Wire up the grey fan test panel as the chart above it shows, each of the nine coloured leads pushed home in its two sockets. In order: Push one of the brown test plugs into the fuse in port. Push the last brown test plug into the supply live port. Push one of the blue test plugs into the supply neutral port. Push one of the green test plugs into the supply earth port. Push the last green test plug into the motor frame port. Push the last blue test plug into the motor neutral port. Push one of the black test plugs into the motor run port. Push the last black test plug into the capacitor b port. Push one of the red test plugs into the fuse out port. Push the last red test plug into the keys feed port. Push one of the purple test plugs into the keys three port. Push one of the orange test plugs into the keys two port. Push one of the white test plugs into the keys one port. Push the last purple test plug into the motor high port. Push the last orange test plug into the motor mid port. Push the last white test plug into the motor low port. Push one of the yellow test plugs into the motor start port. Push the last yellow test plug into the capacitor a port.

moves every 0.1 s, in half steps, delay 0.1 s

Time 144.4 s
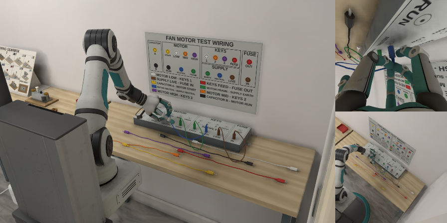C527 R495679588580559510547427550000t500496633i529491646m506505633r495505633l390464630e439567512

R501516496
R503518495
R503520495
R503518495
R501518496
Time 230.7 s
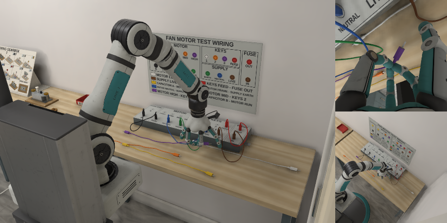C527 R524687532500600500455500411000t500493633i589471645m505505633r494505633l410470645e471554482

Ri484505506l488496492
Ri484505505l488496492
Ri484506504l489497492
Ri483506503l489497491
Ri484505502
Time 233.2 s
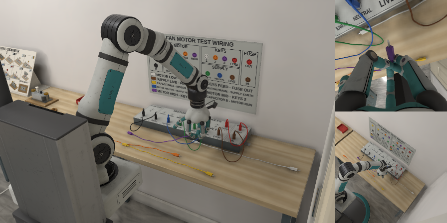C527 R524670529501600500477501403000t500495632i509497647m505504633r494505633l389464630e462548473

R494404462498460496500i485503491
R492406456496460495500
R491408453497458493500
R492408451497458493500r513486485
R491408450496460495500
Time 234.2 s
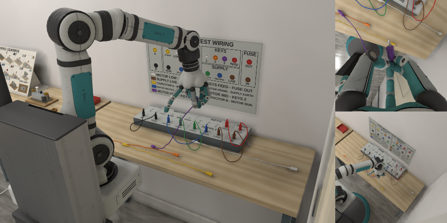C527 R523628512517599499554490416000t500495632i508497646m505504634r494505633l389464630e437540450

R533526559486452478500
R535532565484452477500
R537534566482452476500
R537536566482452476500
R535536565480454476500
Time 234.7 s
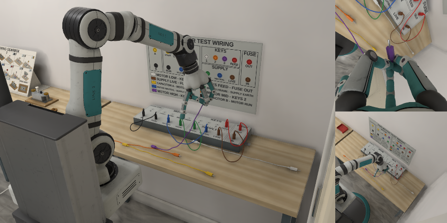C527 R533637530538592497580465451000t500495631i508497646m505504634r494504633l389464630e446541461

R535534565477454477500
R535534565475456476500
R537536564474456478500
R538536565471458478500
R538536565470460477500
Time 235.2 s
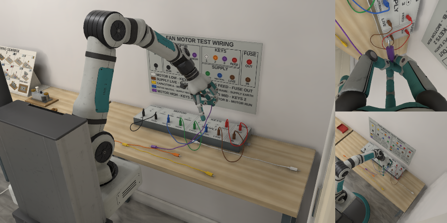C527 R544646548558581495581442498000t500495631i508497646m505504634r494504633l389464630e456547478

R537540566471464475500
R537546566473470476500
R540554569477476477500
R540564569481482475500
R537572556486488478500
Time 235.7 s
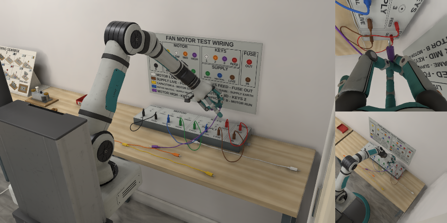C527 R555660567575565493563430533000t500495631i508497646m505504634r494504633l389464630e464561499

R532576541491492484500
R523564520497496491500
R514546505499498494500
R507522497
Ri485503491
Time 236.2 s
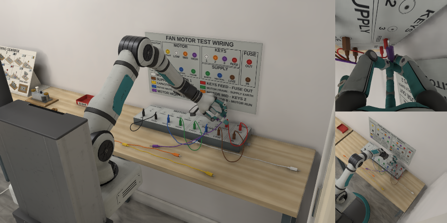C527 R560675573581559493556427540000t500495631i508497647m505504634r494504633l389464630e470573509

R502500497
hold
hold
hold
Ri507497501
hold
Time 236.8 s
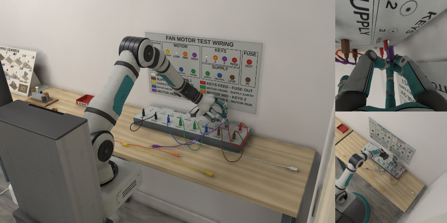C527 R560675573581559493556427539000t500495631i508497647m505504634r494504633l389464630e470574509

hold
R499498497i507497500
Ri507497500
Ri507497500
Ri507497500
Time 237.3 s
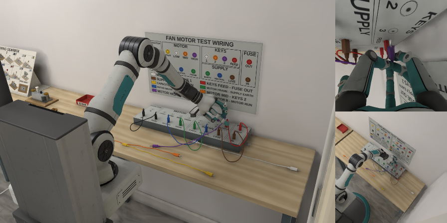C527 R560675573581559493556427539000t500495631i519494647m505504634r494504633l389464630e470574509

Ri507498499
Ri507498500
hold
hold
hold
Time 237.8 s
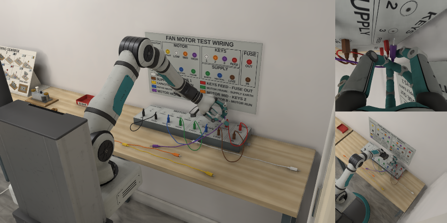C527 R560675573581559493556427539000t500494633i528491647m504504634r494504634l389464630e470574509

R496504499m489487484
R491512499
R494512498
R498508496
R499504497
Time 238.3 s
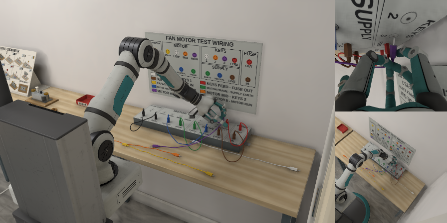C527 R559677573581559493556427539000t500494633i528490647m504504634r494504634l389464630e470574510

R499504497
hold
hold
R501498498
hold
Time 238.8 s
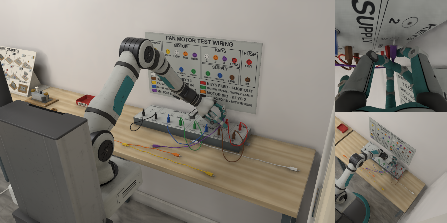C527 R559678573581559493556427539000t500494632i528490647m504504634r494504634l389464630e470575510

hold
hold
hold
R493496503
R487494505
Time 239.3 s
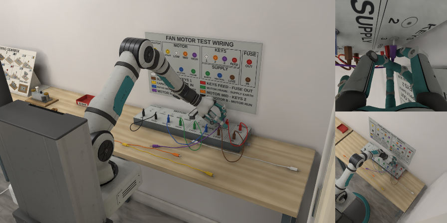C527 R559678573581559493556427539000t500494632i528490647m504504634r494504634l389464630e470575510

R483492508
R483494508
R484496509
R486498507
R491504503
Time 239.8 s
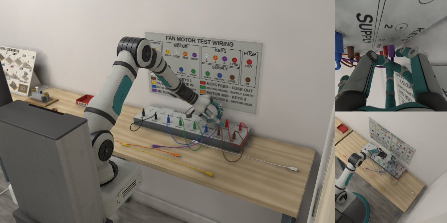C527 R554677576581559493556427539000t500494632i528490647m504504634r494504634l389464630e467574511

R498508499
R502514497
R501518496
R499518494
R499518494
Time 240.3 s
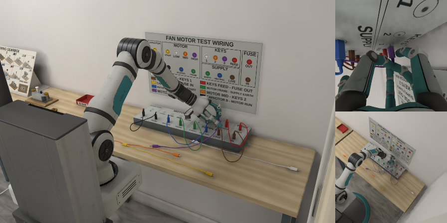C527 R554679577581558493556427539000t500494632i528490647m504504634r494504633l389464630e468576512

R502520494
R502520494
R501520496
R501516496
R501518496
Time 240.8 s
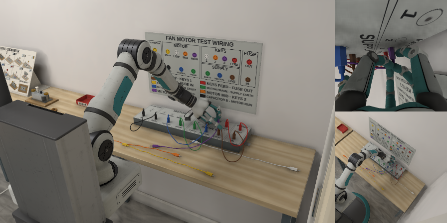C527 R553681576581558494556427539000t500495632i528490647m504506633r494504633l389464630e468577513

hold
hold
R502510497t500503497i527491505m497496496r505497496l499499500
R502502497t500492501i582474485m502503499r500506499
R501498496t500488501m505507499r497510499l499500500
R498500496499500502500t500486501i567473474m506509499r496512499
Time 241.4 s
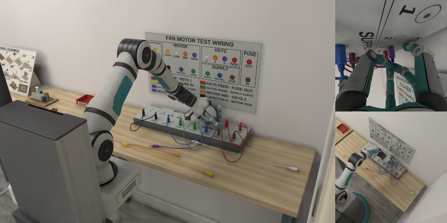C527 R554678576581558494556426537010t500486632i573492651m508510632r492510632l387463629e468576512

R491502499497498505500t500490500i549472474m504505499r497506500
R488498499496498509500t500498500i539472472m501502500r499501501
R481478496495498521500t500503500i525476474m500499501
R473460496496498534500i523478474m499499501
R475444495500496543500i514484478r500499500
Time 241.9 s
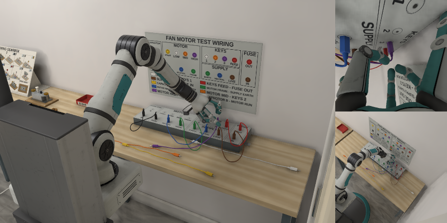C527 R549673576569572494569438537017t500483633i621460621m510513633r491514633l387464629e466570508

R479440498503498548500t500501500i500496499
R483458496506504541500i494502507
R484484492511512530500i493504509
R477498480516524530500i493504508
R468498469520538535500
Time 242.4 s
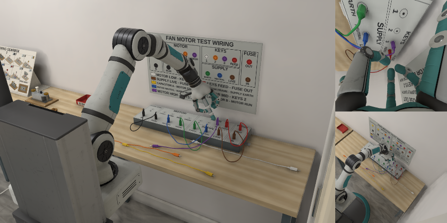C527 R543667574544590496587459525016t500484633i615462627m509513633r490513633l387464629e467564500

R460500463522550535500
R455504460521556529500
R452506457520562521500
R450504456517566514500
R447504457515566510500
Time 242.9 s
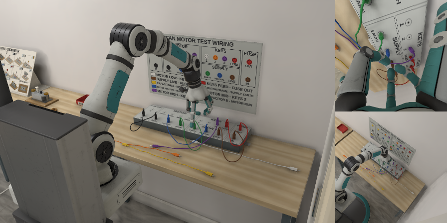C527 R529669563520598499591481463016t500484633i612463629m509513633r490513633l387464629e466558492

R447504457513566509500
R449506458512568511500
R449506458510568510500
R450506456509568508500
R447504457508568510500
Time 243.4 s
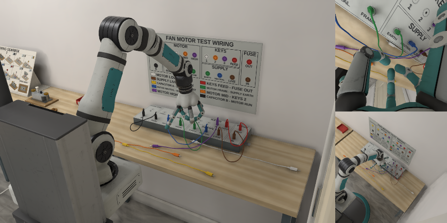C527 R516671553512599499556493418016t500484633i612463629m509513633r490513633l387464629e460551484

R447504457508568510500
R447506457506566509500
R449508458505566511500
R450512459503564509500
R452526460502552508500
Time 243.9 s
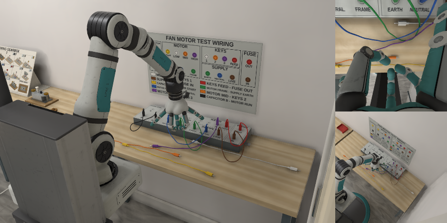C527 R500674541503600500492500400016t500484633i612463629m509513633r490513633l387464629e454546476

R455540462501536506500
R466544472501520503500
R477536480501508503500
R490522490
hold
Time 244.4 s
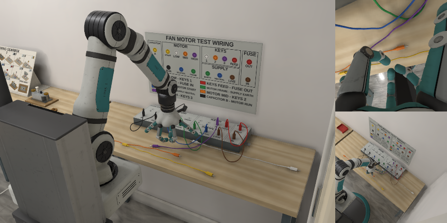C527 R493683535500600500479500402016t500484633i612463629m509513633r490513633l387464629e454546477

hold
R499498497
R499500497
R499522497
R499550497500498500500
R499560497
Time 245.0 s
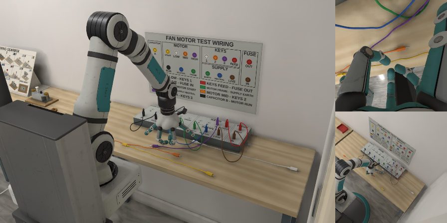C527 R493690535500600500480500402016t500484633i612463629m509513633r490513633l387464629e456548480

R501554498500498500500
R499544497501496498500
R498536499
R498526499
R501518498
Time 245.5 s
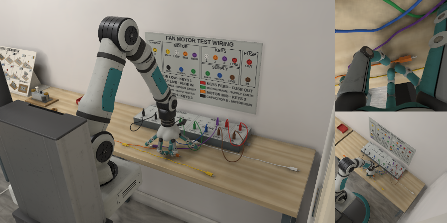C527 R493701536500600500481500402016t500484633i612463629m509513633r490513633l387464629e461553488

R501508498
R499502497
hold
hold
Rt500501500m499499500r501499500
Rt500505500m497496500r503496500
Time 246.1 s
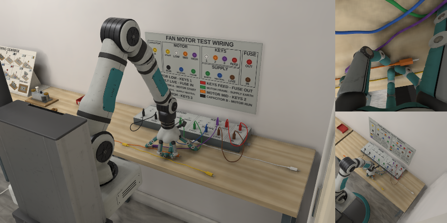C527 R493701536500600500481500402015t500484633i612463629m509512633r491513632l387464629e461554488

hold
Rt500505500m497496500r503496500
Rt500505500m497496500r503496500
Rt500505500m497496500r503496500
Rt500505500m496495501r504496501
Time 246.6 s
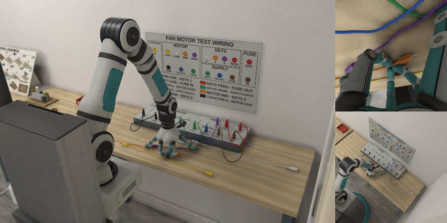C527 R493701535500600500481500402003t500491633i612463629m507507633r493508633l387464629e461554488

Rt500506499m495495501r505495501
Rt500501499m495494500r505494500
Rt500505496i500501500m495496497r504496496
Rt500513489i496502504m491491491r508491490l504501503
Rt500519482i494502505m488487485r512487484l506501505
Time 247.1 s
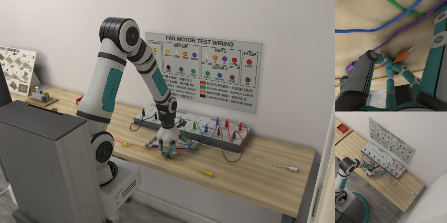C527 R493701535500600500481500402000t500493634i611464631m505505635r494505635l389464631e461553488

Rt500520481i494502505m487484483r513486483l506502505
R500498500i494502505l506502505
R500488500i494502505l506502505
R498472499i494502504l506502505
R495456497i494502504m488486484l506502504
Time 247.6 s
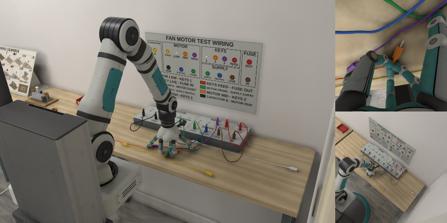C527 R493698536500600500481500402000t500493634i602467638m505504635r494505634l397467637e460552486

R491442499i494502504l506502504
R490438500i493502504l506502504
R493456500i493502504l506502504
R497484498499500502500i494502503
R501498498i495502503
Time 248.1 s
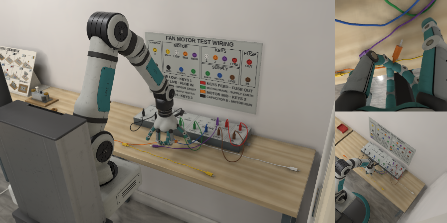C527 R491687536500600500482500402000t500494634i592470644m505504635r494505634l406470643e455548479

Rl501500500
hold
Rl501500500
Ri499500499l492498494
Ri487504505l490497493
Ri484505506l489496492
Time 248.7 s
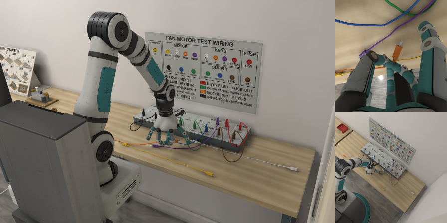C527 R491687536500600500482500402000t500494634i586472646m505504635r494505634l402468640e455548479

Ri484505505l488496491
Ri483505504l490497492
Ri483506503l493498494
Ri483506502
Ri483506501
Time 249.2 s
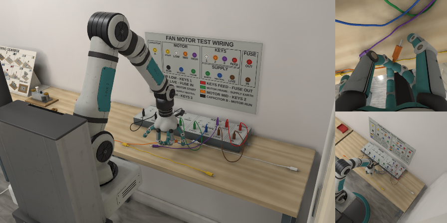C527 R491687536500600500482500402000t500494634i560481653m505504635r494505634l389464630e455548479

Ri485505500
Ri486504500
Ri488504500
Ri489504500
Ri488504499
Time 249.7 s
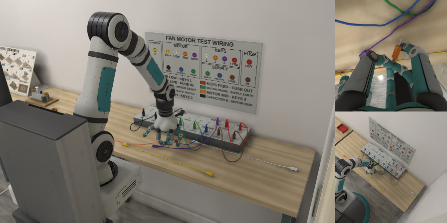C527 R491687536500600500482500402000t500494634i539487654m505504635r494505634l388464629e455548479

Ri488504498
Ri488504498
Ri488503498
Ri489503498
Ri488503497
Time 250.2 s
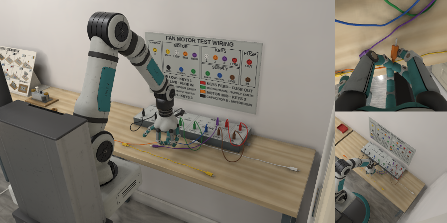C527 R491687536500600500482500402000t500494634i522493651m505504635r494505634l388464629e455548479

Ri488503496
Ri487503495
R502492497500498500500i486503493
R507478493500494500500i486503493
R515456489501488498500i486502493
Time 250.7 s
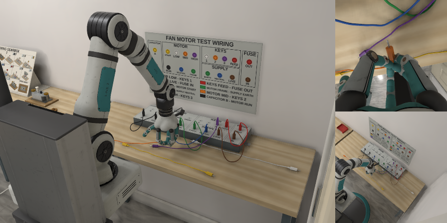C527 R492685535500600500484500401000t500495633i510497647m505504635r494505634l388464629e454547478

R523430484501480498500
R533410479500474500500i487502493
R541402475498470499500i486501492
R552406470498468496500i485501491
R562414462498468496500
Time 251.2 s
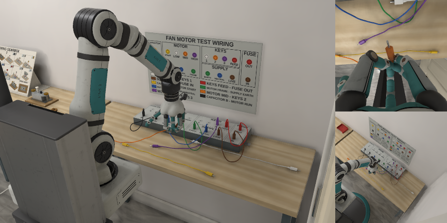C527 R502662530502600500508500400000t500495633i510497647m505504635r494505634l388464629e448542464

R570420458496470495500
R575426457497470493500i484501491
R578428456497468493500i484500491
R578430454496468492500
R578430454496470492500
